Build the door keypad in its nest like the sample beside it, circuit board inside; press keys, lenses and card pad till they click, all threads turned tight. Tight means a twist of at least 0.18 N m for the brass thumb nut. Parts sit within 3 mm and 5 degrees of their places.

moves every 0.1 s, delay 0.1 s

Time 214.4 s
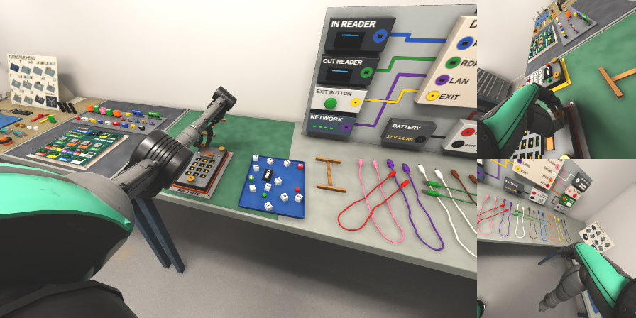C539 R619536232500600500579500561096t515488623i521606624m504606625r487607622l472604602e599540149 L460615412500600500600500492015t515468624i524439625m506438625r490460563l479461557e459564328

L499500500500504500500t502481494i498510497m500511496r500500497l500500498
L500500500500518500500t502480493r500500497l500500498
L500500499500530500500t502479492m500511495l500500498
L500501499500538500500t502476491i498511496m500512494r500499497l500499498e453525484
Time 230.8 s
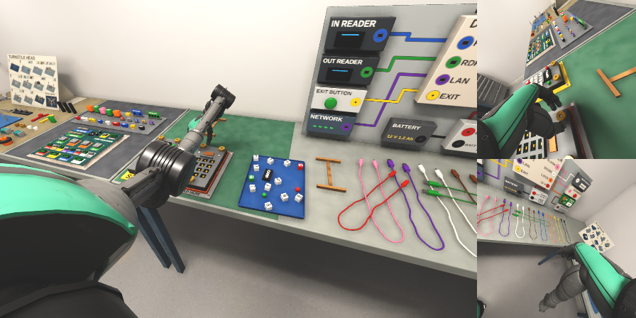C539 R619536232500600500579500561096t515488623i521606624m504606625r487607622l472604602e599540149 L460612412501600501599499490028t515475625i523431625m506432626r490460566l479461559e461568326

hold
L501500500500500500500
L500500500
hold
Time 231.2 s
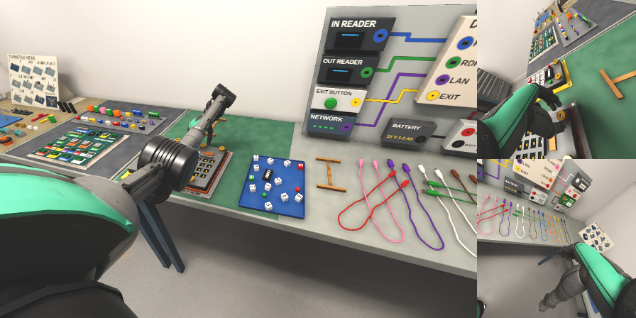C539 R619536232500600500579500561096t515488623i521606624m504606625r487607622l472604602e599540150 L460612412500600500600500492028t515475625i523431625m506432626r490460566l479461559e463566327

hold
hold
L500500500
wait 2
L501504501
L501507501
L501506500
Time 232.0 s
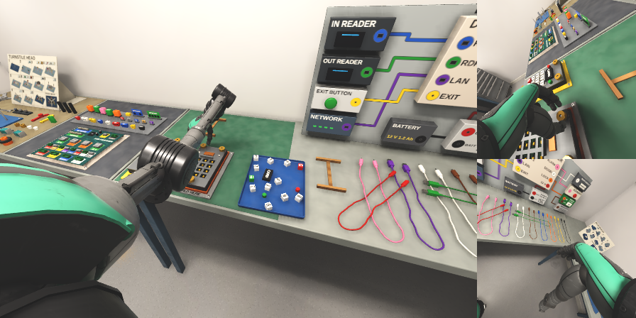C539 R619536232500600500579500561096t515488623i521606624m504606625r487607622l472604602e599540150 L460613412500600500600500492028t515475625i523431625m506432626r490460566l479461559e463565327

L501503500t500496500i500503500m500504500
L500502500t500493500i500508500m500509500
Li500511500m500511500
Lt500494500i500505500m500503500
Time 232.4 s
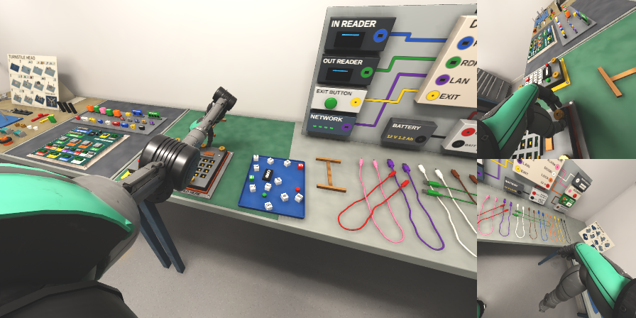C539 R619536232500600500579500561096t515488623i521606624m504606625r487607622l472604602e599540150 L461615412500600500600500492022t515472625i524434625m506435626r490460566l479461559e463565327

Lt500497499i500503500m500502499
L501500500t501485495i499504498m499508496r500500499l500499499
Lt503474490i498511496m499514494r500500497l501499498
Lt503474490i498511495m499515493l501500497
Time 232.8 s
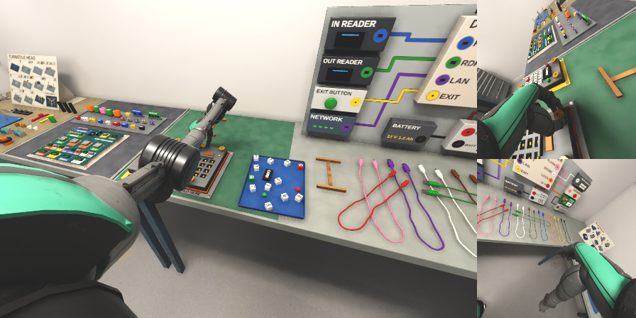C539 R619536232500600500579500561096t515488623i521606624m504606625r487607622l472604602e599540150 L460615412500600500600500492015t515469625i524439626m506437626r490460566l479461559e463565327

L500499500500502500500t502477492r500500497l501499497
L500499500500514500500i498510496r500500497
L501499499500527500500m500514494r500500497l500500498
L501499498500533500500r500500497l500500498
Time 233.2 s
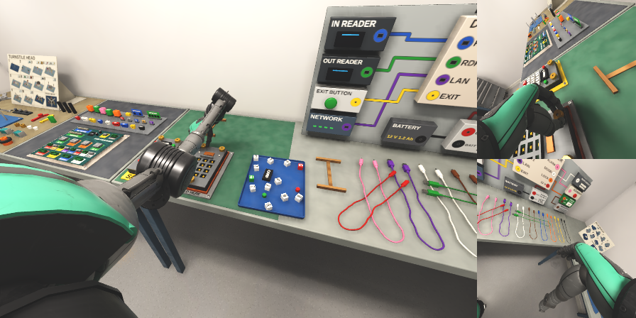C539 R619536232500600500579500561096t515488623i521606624m504606625r487607622l472604602e599540149 L460615412500600500598500479014t516468624i523440625m506438626r490460562l479460555e461569325

L501500498500534500500e466526483
L502500499500535500500t501476491m499514494r500499497l500499498
L502500499500535500500t501473489i498512496m498516493l500499498
L502500498500534500500t502470487i498513495m498517492r500499498
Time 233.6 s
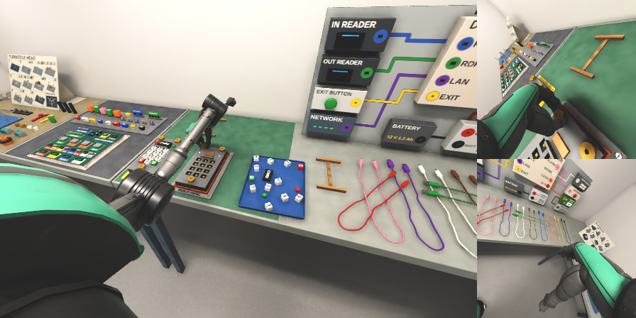C539 R619536232500600500579500561096t515488623i521606624m504606625r487607622l472604602e599540149 L461616412500600500575500434014t516468624i523440625m507438626r490459559l478460553e448581318

L501500498500534500500t502469486i498514494m499518491r500499498l500499498
L501500499500534500500i498514495m500519491
L500499499500532499500t500471487i497512495r500499499
L500499499501520499500t499475489i498509497m501518491r500499499
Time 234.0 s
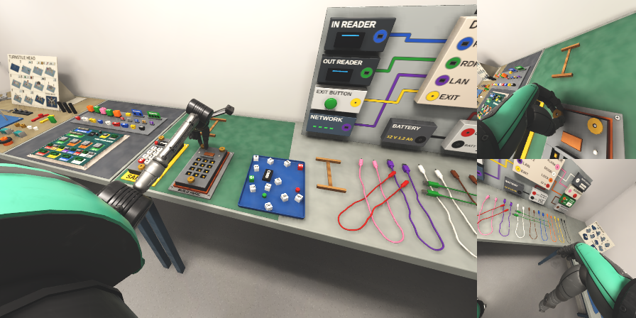C539 R619536232500600500579500561096t515488623i521606624m504606625r487607622l472604602e599540149 L461616412499600499535500406010t517465624i524443624m504437626r490458556l478458551e436584313

Lt498479492i498506498m502516493
Lt497481493i499506498r499499499
Lt498477491i498507497m499518492
Lt498474489i498509497m499519491
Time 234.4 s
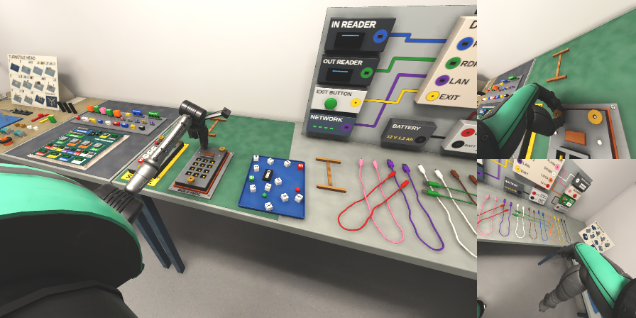C539 R619536232500600500579500561096t515488623i521606624m504606625r487607622l472604602e599540149 L461615412500600500523500403012t516466624i524443624m506437626r490457556l478458551e432585311

Lt499471487i498510496m499521490
L500500500500502500500t498478492i498506498m501517492
L499500500499509500500t498480492i498505498
L498500500499517500500i499504498
L499500499500520500500
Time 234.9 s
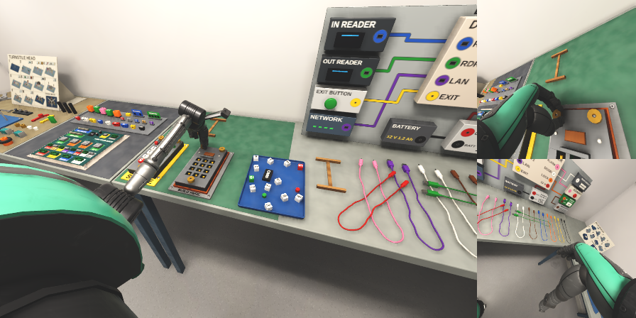C539 R619536232500600500579500561096t515488623i521606624m504606625r487607622l472604602e599540149 L461615412500600500518500402011t515466624i523444624m506437626r489457556l478458551e431585311

L499500499500521500500t499476491i499505498
L499500499500522500500t499473489i498507498m498519491
L500500500500522500500t499470487i498508497m498521490
L500500500500522500500t498471487
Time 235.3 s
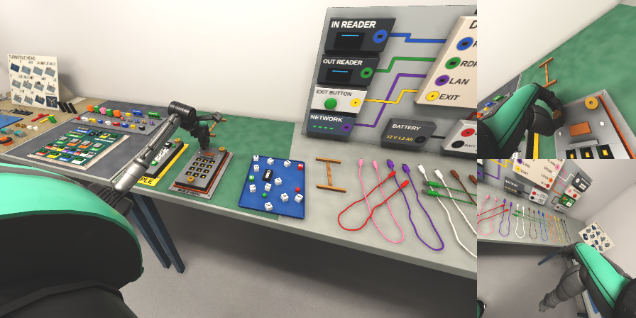C539 R619536232500600500579500561096t515488623i521606624m504606625r487607622l472604602e599540149 L461615411500600500488500401011t517466624i524443624m507437626r489457556l478458551e426583310

L500499500500520500500i498509496
L499499500500513499500t496471487
hold
L500500500
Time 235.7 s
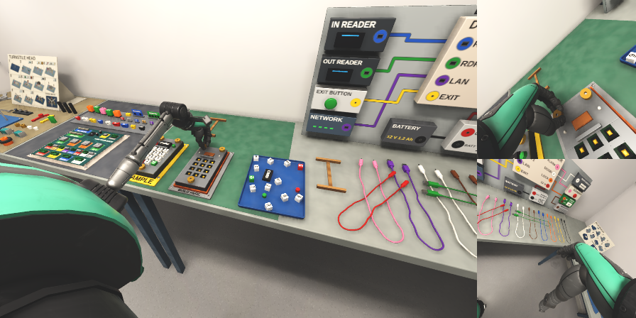C539 R619536232500600500579500561096t515488623i521606624m504606625r487607622l472604602e599540149 L461615411500600500462500407010t519466624i524443624m505438626r489457556l478458551e424581311

Lt493472487m500520490
hold
hold
L499499501500509500500
L498499501500517500500t492472487m502520489
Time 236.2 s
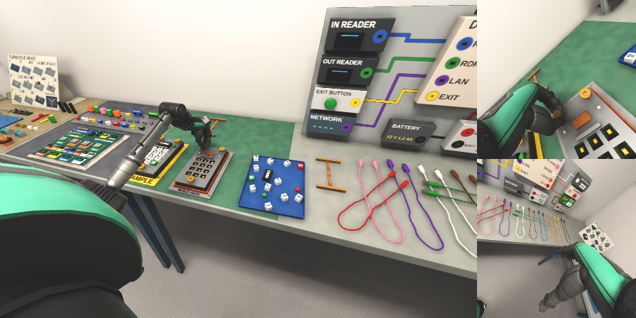C539 R619536232500600500579500561096t515488623i521606624m504606625r487607622l472604602e599540150 L461616411500600500462500408010t518466624i523443624m504438626r489457556l478458551e424581311

L498500501500520500500
L499499501500521500500t491472487m500519491
L497499502501521501500i499504499m494517492
L496499503501520501500
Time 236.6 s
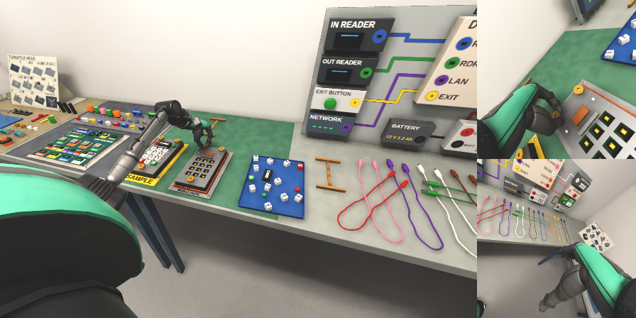C539 R619536232500600500579500561096t515488623i521606624m504606625r487607622l472604602e599540150 L461616411500600499439500421008t517466624i523447622m511438625r489457556l478458551e425578314

L496499504501512500500t493472487i500499501m498519490
hold
L497499504500501500500
Lt501473487i499506497m495516493
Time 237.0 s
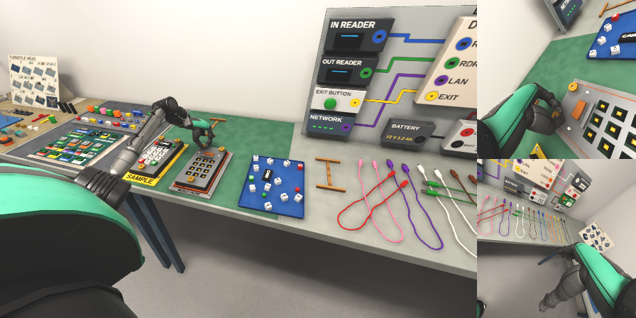C539 R619536232500600500579500561096t515488623i521606624m504606625r487607622l472604602e599540150 L461616411500600500425500433004t518463623i522448623m510439625r489457556l478458551e426576316

Lt500476488
hold
Lt498482493i499506498m498514495
L497499499t499498499i499505498m501502499
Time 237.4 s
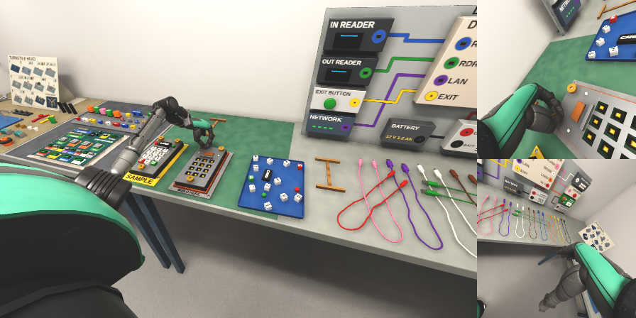C539 R619536232500600500579500561096t515488623i521606624m504606625r487607622l472604602e599540150 L462615411501600500425500434000t520455620i523446623m507443624r489457556l478458551e426576317

L500498494499500501500t500505502i499503499m501495501
L499496495t501506502i499503499m501494501
L498494498t500503501i500503499m500499500
L499494499t500501500i500502499m501500500
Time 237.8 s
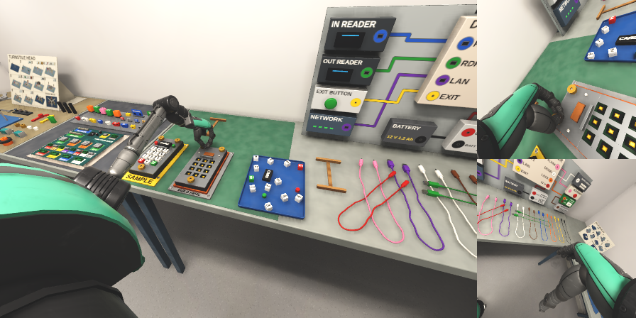C539 R619536232500600500579500561096t515488623i521606624m504606625r487607622l472604602e599540149 L462615410500600499424499434000t520457622i522446623m508440625r489457556l478458551e426576315

L500495500t500504500i500498500m501498500
Lt499510501i500491501m500492500r500501502l500501501
Lt497511502i501488502m498493500r500502506l501502505
Lt497510502i501489502r500501505l500501504
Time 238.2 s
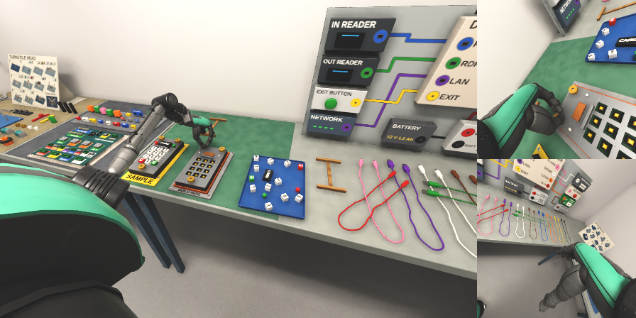C539 R619536232500600500579500561096t515488623i521606624m504606625r487607622l472604602e599540149 L462613410500600499425499434005t520462622i522446623m509437625r489457556l478458551e426576316

Lt497506501m498499500r500501503l500500505
L500499499500499499500t498504500i501496501r501502503l501501504
L500498500500491499500r501502504l501501504
L500498501500480500500
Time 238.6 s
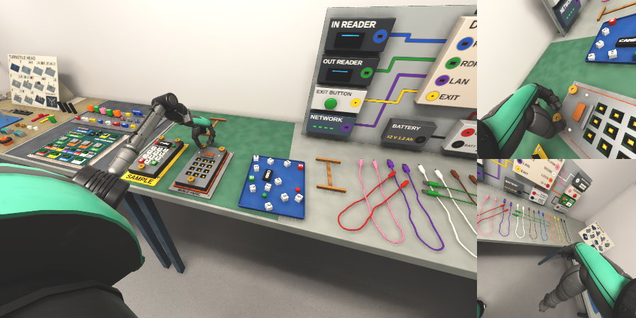C539 R619536232500600500579500561096t515488623i521606624m504606625r487607622l472604602e599540149 L462613410500600499425499434026t516473624i523433625m507432625r490460561l478460557e426576316

L499499501500466501500r500500502
L499500502500455500500l500500501
L499501502500450500500r500499501
L498501503500450500500
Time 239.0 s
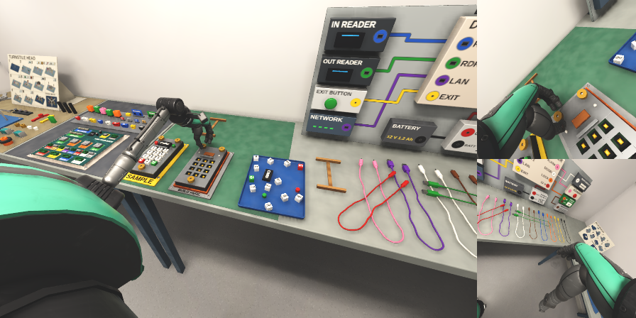C539 R619536232500600500579500561096t515488623i521606624m504606625r487607622l472604602e599540149 L461612410500600499462499408027t516474624i524432626m507432625r490461565l479461559e423580311

L498500503501457500500
L499500502501466501500
L499500501500478501500
L500500501499488500500
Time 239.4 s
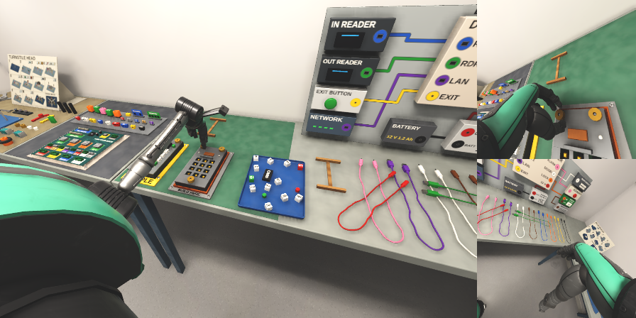C539 R619536232500600500579500561096t515488623i521606624m504606625r487607622l472604602e599540149 L461613411501600500518500402028t516474624i524432626m507432625r491460566l478461560e430583312

L499500501499494500500
L500500500500497500500
hold
L500500500500499500500
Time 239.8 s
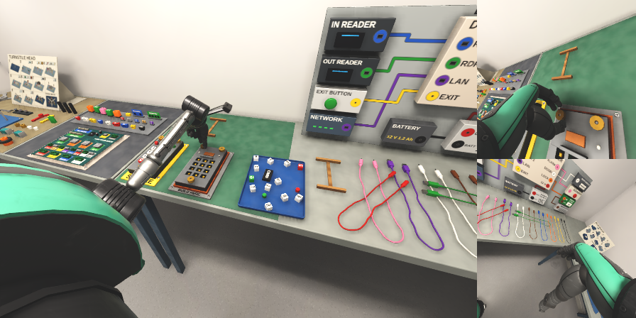C539 R619536232500600500579500561096t515488623i521606624m504606625r487607622l472604602e599540149 L460613412501600500535500406028t516474624i524432626m507432625r491460566l478461560e433583313

L500500500
hold
hold
L498500501
L497501501
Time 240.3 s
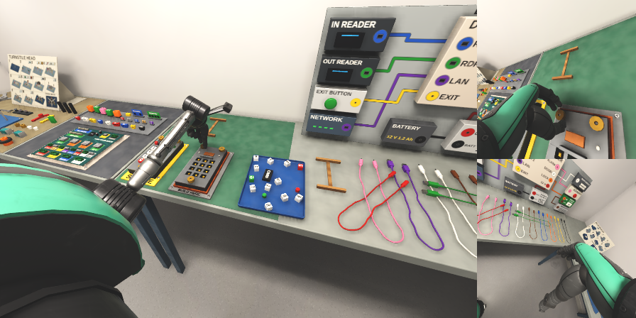C539 R619536232500600500579500561096t515488623i521606624m504606625r487607622l472604602e599540149 L460613412501600500536500407028t516474624i524432626m507432625r491460566l478461560e433583313

L497503501
L499506501
L500506500
L500504500t499498500i500504500m500503500
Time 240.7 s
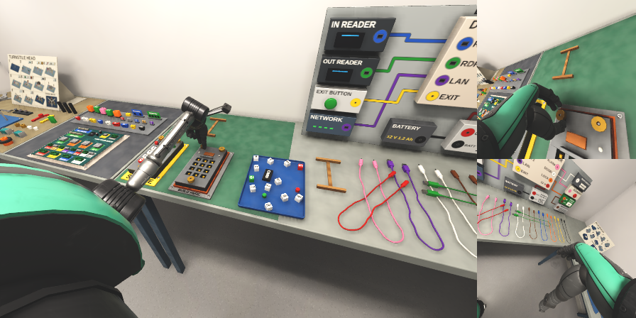C539 R619536232500600500579500561096t515488623i521606624m504606625r487607622l472604602e599540149 L460614412500600500536500407028t516474624i524432626m507432625r491460566l478461560e433583313

Lt499493500i500509500m500509500
Lt500489501i500506500m500511500
Li500507500m500506500
Lt501495498i499504498m499503498
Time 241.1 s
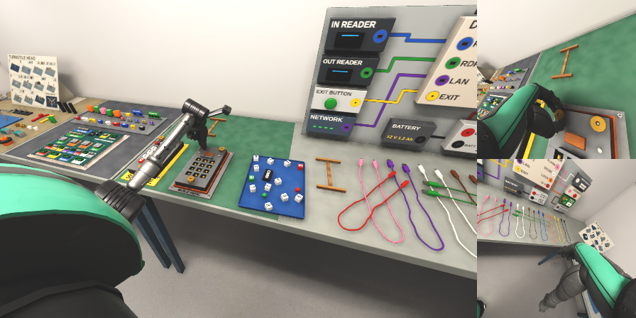C539 R619536232500600500579500561096t515488623i521606624m504606625r487607622l472604602e599540149 L460615412501600500536500407018t515471625i524438626m507438626r491460566l478461560e433584313

Lt502483493i498510496m499508495r499500498l500500498
L500501500500502500500t503472488i497515494m499514493r500500497l501500497
L500500500500510500500t503477491i498512496m500511495
L500499500500518500500t503479492m500510496r500500497l501499497
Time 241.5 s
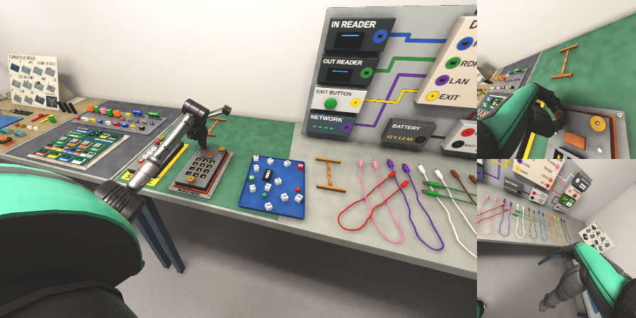C539 R619536232500600500579500561096t515488623i521606624m504606625r487607622l472604602e599540149 L460615412500600500535500406015t514469624i524440625m506439625r490460564l479461558e432584312

L500499500500523500500r500500497
L500499500500524500500t500480493l500500498
L501499499500524500500m499509496r500500497l500500498
L501499499501522500500t497477491i497514495m500509495l500500498
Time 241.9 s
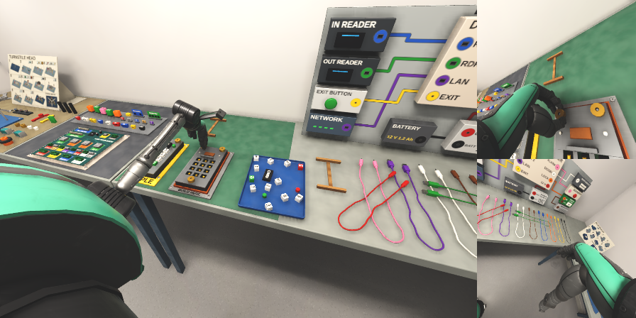C539 R619536232500600500579500561096t515488623i521606624m504606625r487607622l472604602e599540149 L459615412500600499505499400014t519469624i525439625m506440625r490460561l479460555e427583311

L501499499501514500500t496474489i497515494m500510495r500499497l500499498
Lt495471487i496517493m500511494l500499498
Lt494472488l500499498
Lt493473488r499499499
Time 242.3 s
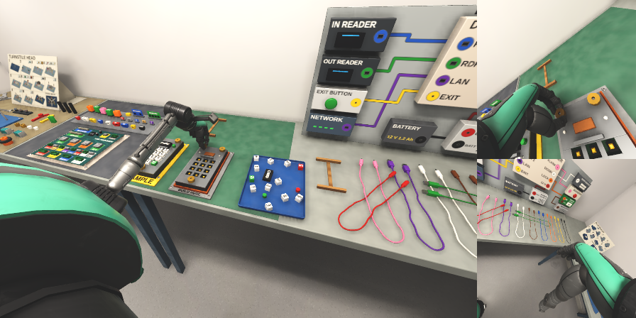C539 R619536232500600500579500561096t515488623i521606624m504606625r487607622l472604602e599540149 L459615412500600500485500401013t521468623i525439626m505441624r491459558l479459553e424581310

Lt493473488i497518493l500499499
hold
L502499500499502499500t492473488r500498499
L502499499499510500500
L502499499500518500500t491473488
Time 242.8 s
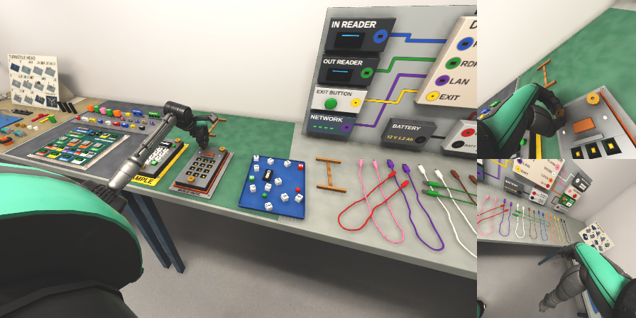C539 R619536232500600500579500561096t515488623i521606624m504606625r487607622l472604602e599540149 L459615412500600500482500402012t520467623i523438626m504441624r490458556l478458551e424581311

L502499499500515500500
Lt490473488
hold
Lt488473488m501511495
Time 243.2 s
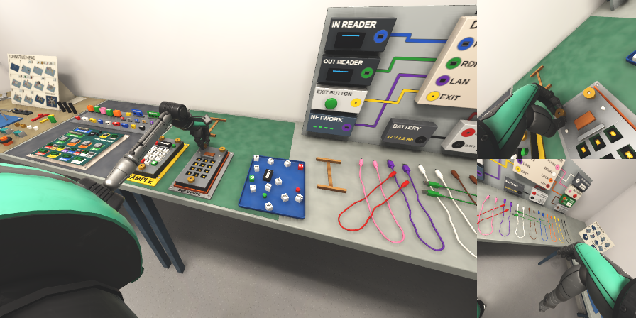C539 R619536232500600500579500561096t515488623i521606624m504606625r487607622l472604602e599540149 L459615412500600500467500405013t520467623i523438626m504442624r490457556l478458551e423580311

hold
hold
Lt494486495i499510497m501506497
L502498499t502500500i500501500m500500499
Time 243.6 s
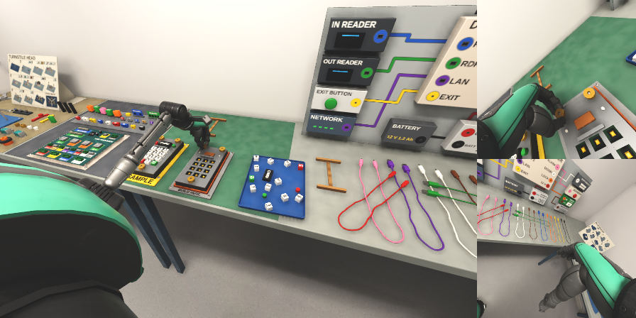C539 R619536232500600500579500561096t515488623i521606624m504606625r487607622l472604602e599540149 L459615412500600500467500405013t517468624i523438626m504441625r490457556l478458551e423580311

L502497499t502501500i500499500m500499500
L502496499t501501500i499498500m500498500
L502495499t500501500m500498500
L501494499t500502499i500497499m500498499
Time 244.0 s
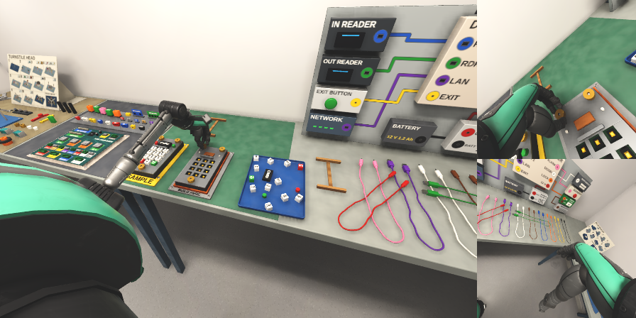C539 R619536232500600500579500561096t515488623i521606624m504606625r487607622l472604602e599540149 L460614412500600500467500406018t519470624i523436626m504438625r490457556l478458551e423580311

Lt499504500i500496500m501495500r500502504l501502502
L499498500t497504500r500501503l501502503
Li500498500m502496501r500502507l501502506
Ll500501505
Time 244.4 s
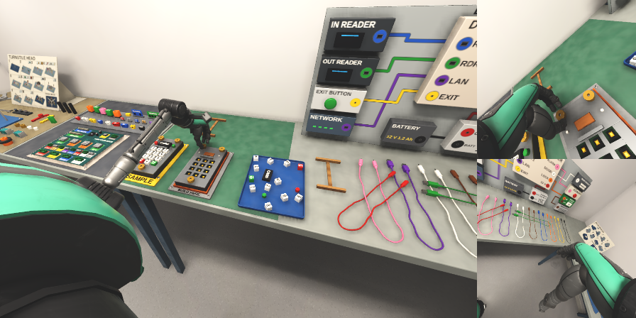C539 R619536232500600500579500561096t515488623i521606624m504606625r487607622l472604602e599540150 L460613412500600500467500406025t518473624i523433626m505434625r490458559l479460553e423580311

Lt499500501r500501502l500500501
L500500500t499504501i500494501m500503498r500501500l500500499
Lt499515502i498482502m499516486r500501500l500500499
Lt499528501i496470501m499522469r500500502l500500501
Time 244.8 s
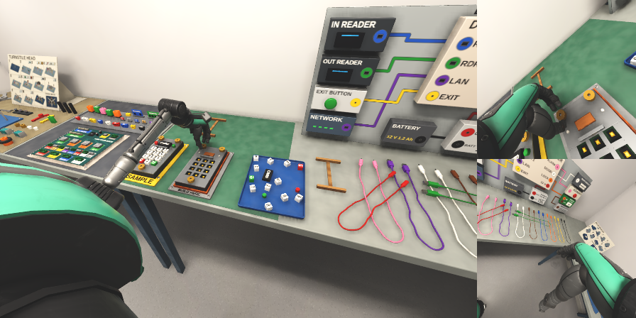C539 R619536232500600500579500561096t515488623i521606624m504606625r487607622l472604602e599540150 L460613412500600500467500406029t516476625i523429626m506435624r490460562l478461556e423579311

Lt500532498i495470497m500519458r500500502l500500502
Lt500524497i494480496m501508465r500500502
Lm501502483r500500502l500500502
Lm501501494
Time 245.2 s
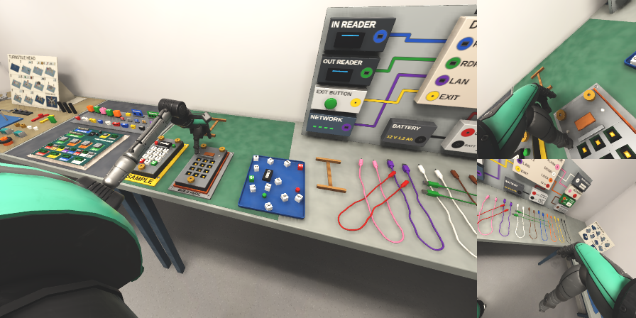C539 R619536232500600500579500561096t515488623i521606624m504606625r487607622l472604602e599540149 L460613412500600500467500406067t515510624i517398625m506457579r490460565l478461558e423579311

Lm500500497
L500498500t500498501i499503501l501500501
L501488498500501500500t500492501i500509501
L505478494500503500500t500489501i500512501
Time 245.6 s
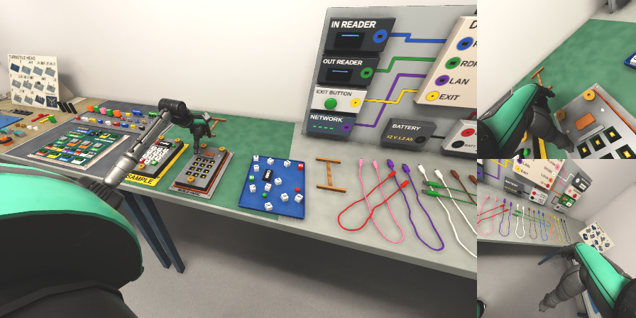C539 R619536232500600500579500561096t515488623i521606624m504606625r487607622l472604602e599540149 L460613412500600500467500406070t515512623i515396624m506457575r490460566l478461559e423579311

L517482481500511499500t500487501i500512500
L530493467501520499500i500511500
L538502459501525499500i500511500
L540504456500526499500t500497498i500511500
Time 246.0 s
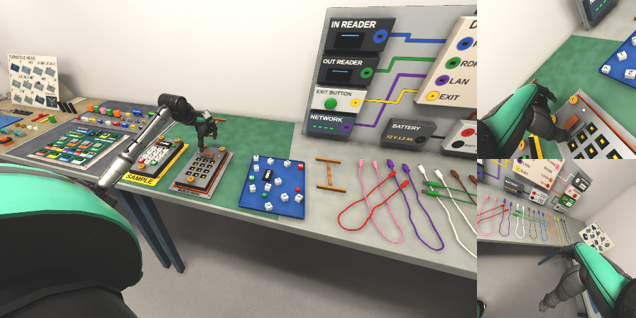C539 R619536232500600500579500561096t515488623i521606624m504606625r487607622l472604602e599540149 L469607402501600501448501414046t515496626i515414626m506457575r490460566l479461559e420580309

L541505455500527499500t500493499i500511500
L542505455500528498500t500490500i500512500
L542505455500528498500t500489500i500511500
L542505456500527498500t500489500i500506500
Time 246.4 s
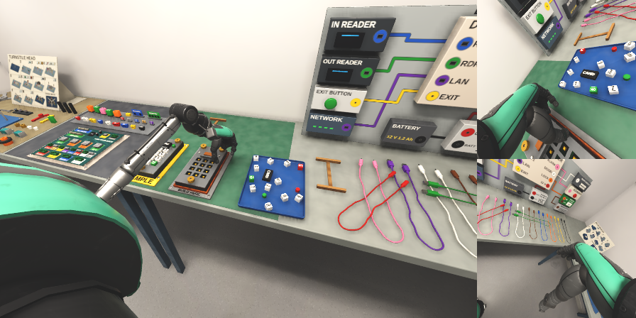C539 R619536232500600500579500561096t515488623i521606624m504606625r487607622l472604602e599540149 L486609384502600502420503441032t515489625i515428626m506457574r490460566l479461559e418583305

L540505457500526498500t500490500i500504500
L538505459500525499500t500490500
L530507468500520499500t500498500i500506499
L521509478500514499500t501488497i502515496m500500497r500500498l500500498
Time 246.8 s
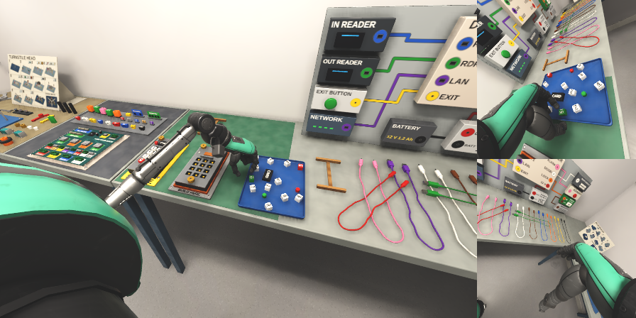C539 R619536232500600500579500561096t515488623i521606624m504606625r487607622l472604602e599540150 L503611366504600501404504474017t515477625i516433626m506457574r490460566l479461559e421586304

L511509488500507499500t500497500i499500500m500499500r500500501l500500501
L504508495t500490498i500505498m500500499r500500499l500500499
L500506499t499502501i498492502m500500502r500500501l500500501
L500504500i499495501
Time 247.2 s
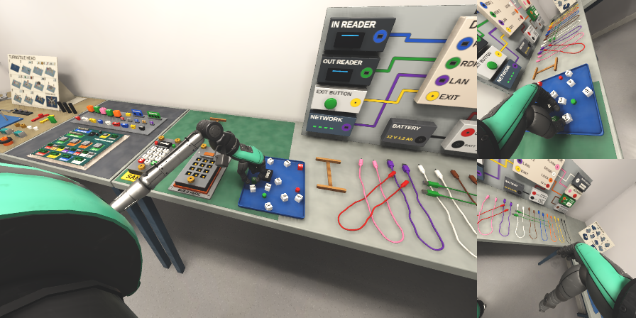C539 R619536232500600500579500561096t515488623i521606624m504606625r487607622l472604602e599540149 L507615362505600501402505483006t516469623i516440624m506456573r490460565l479461559e423588303

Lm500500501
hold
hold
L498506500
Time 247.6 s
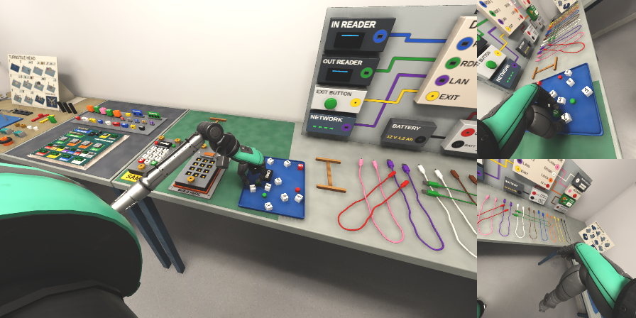C539 R619536232500600500579500561096t515488623i521606624m504606625r487607622l472604602e599540149 L507615362505600501402505482012t515473624i515434625m506456575r490460566l479461559e423588303

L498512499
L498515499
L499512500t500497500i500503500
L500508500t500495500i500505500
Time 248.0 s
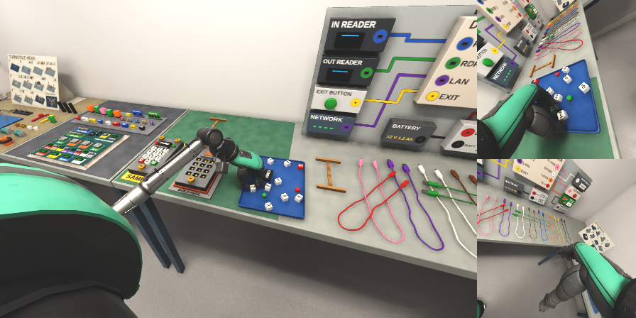C539 R619536232500600500579500561096t515488623i521606624m504606625r487607622l472604602e599540149 L506620362505600501402505482012t515473624i515434625m506456575r490460566l479461559e423589302

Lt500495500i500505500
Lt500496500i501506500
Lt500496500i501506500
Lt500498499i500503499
